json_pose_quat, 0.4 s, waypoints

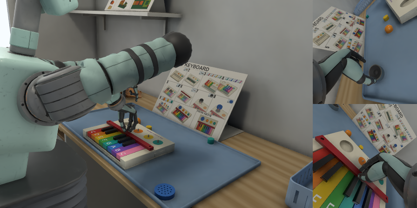R 413 4 68, 0 0 -100, 100 0 0, 5, tips 13 29 104, 18 47 106, 3 47 105. L 640 318 66, 0 0 -100, -50 86 0, 36, tips 12 -6 104, 13 -72 105, 5 -36 62. Base. Camera -96 -758 474, 61 72 -32, 77 -64 4
{"right": {"position": [0.413, 0.004, 0.068], "rotation": [0.000, -0.707, -0.707, 0.000], "gripper": 0.005, "thumb": [0.013, 0.029, 0.104], "index": [0.018, 0.047, 0.106], "middle": [0.003, 0.047, 0.105]}, "left": {"position": [0.640, 0.318, 0.066], "rotation": [0.000, -0.261, 0.965, -0.001], "gripper": 0.036, "thumb": [0.012, -0.006, 0.104], "index": [0.013, -0.072, 0.105], "middle": [0.005, -0.036, 0.062]}, "base": [0.000, 0.000, 0.000]}

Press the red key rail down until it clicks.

{"right": {"position": [0.412, 0.003, 0.053], "gripper": 0.000, "thumb": [0.013, 0.036, 0.105], "index": [0.018, 0.042, 0.106], "middle": [0.003, 0.042, 0.105]}, "left": {"position": [0.640, 0.317, 0.066], "rotation": [0.001, -0.261, 0.965, 0.000], "thumb": [0.012, -0.006, 0.105], "middle": [0.005, -0.037, 0.062]}}
